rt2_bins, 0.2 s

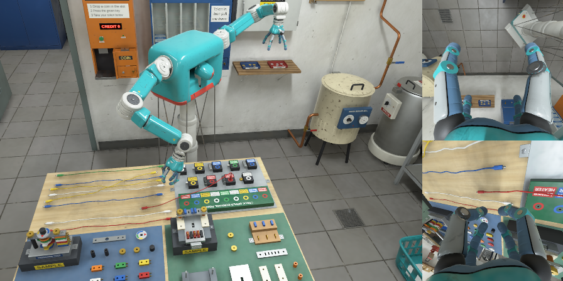R 334 -557 159, -19 -38 -91, 98 -9 -16, 30, tips 0 -22 123, 22 0 123, 0 22 123, -22 0 123. L 328 425 533, 0 0 -100, 0 -100 0, 126, tips 0 73 123, 73 0 123, 0 -73 123, -73 0 123. Base. Camera 1132 -1393 1267, -45 66 -60, 81 59 4

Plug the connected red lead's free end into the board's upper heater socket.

0 111 89 124 115 164 151 194 128 128 128 128 128 128 128 128 128 128 128 128 128 128 128 128 128 128 0 128 128 128 128 128 128 128 128 128 128 128 128 128 128 128
